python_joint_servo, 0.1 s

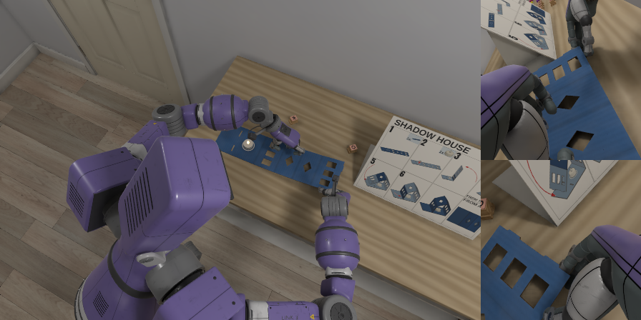R joints 89 43 -76 90 55 -57 111, 606 -125 40, 8 66 -75, 67 -59 -45, 32, tips 15 23 124, 21 71 125, 4 70 125, -12 71 122. L joints 85 33 -60 80 79 -58 -23, 590 66 71, -1 -9 -100, -52 85 -7, 29, tips 16 -16 107, 16 -78 108, 6 -44 73, -10 -40 64. Torso joints 416. Base. Camera 150 -257 1160, 24 34 -91, 77 -64 -3
right.servo_j([1.555, 0.746, -1.333, 1.568, 0.956, -1.002, 1.929])
right.gripper.move(0.032)
right.move_thumb(0.015, 0.023, 0.124)
right.move_index(0.021, 0.071, 0.125)
right.move_middle(0.004, 0.070, 0.125)
right.move_ring(-0.012, 0.071, 0.122)
left.servo_j([1.482, 0.572, -1.041, 1.400, 1.387, -1.014, -0.404])
left.gripper.move(0.029)
left.move_thumb(0.016, -0.016, 0.107)
left.move_index(0.016, -0.078, 0.108)
left.move_middle(0.006, -0.044, 0.073)
left.move_ring(-0.010, -0.040, 0.064)
torso.move(0.416)
base.move(0.000, 0.000, 0.000)

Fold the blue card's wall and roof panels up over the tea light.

right.servo_j([1.554, 0.747, -1.333, 1.569, 0.955, -1.002, 1.930])
right.move_index(0.021, 0.070, 0.126)
left.servo_j([1.435, 0.696, -1.012, 1.517, 1.377, -1.033, -0.244])
left.gripper.move(0.030)
left.move_thumb(0.015, -0.016, 0.107)
left.move_index(0.015, -0.078, 0.108)
left.move_ring(-0.010, -0.040, 0.065)
